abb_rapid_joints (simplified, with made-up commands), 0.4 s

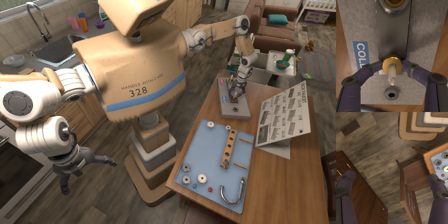R joints 150 49 -129 127 -77 35 69, 296 -336 1163, 0 0 -100, 0 100 0, 126, tips 0 -74 146, 0 74 147. L joints 14 94 -73 85 -30 8 -41, 127 644 831, 0 1 -100, 61 79 0, 29, tips 0 23 145, 0 -22 145. Torso joints 594. Base. Camera 577 -229 1663, -55 35 -76, 56 83 -2
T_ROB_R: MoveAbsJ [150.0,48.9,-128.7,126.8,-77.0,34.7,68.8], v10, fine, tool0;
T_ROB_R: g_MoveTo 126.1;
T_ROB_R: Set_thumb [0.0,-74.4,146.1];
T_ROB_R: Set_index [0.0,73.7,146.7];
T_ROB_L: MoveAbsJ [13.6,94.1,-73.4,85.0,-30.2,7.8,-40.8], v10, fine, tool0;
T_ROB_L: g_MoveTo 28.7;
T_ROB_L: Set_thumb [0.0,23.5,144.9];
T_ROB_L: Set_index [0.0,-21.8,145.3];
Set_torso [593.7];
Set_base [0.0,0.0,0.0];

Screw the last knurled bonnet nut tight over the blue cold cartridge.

T_ROB_R: Set_index [0.0,73.6,146.8];
T_ROB_L: MoveAbsJ [12.4,94.1,-72.3,85.1,-30.0,7.8,-59.1], v20, fine, tool0;
T_ROB_L: g_MoveTo 13.6;
T_ROB_L: Set_thumb [0.0,-3.4,132.9];
T_ROB_L: Set_index [0.0,16.3,125.3];
Set_base [0.0,-0.1,0.0];
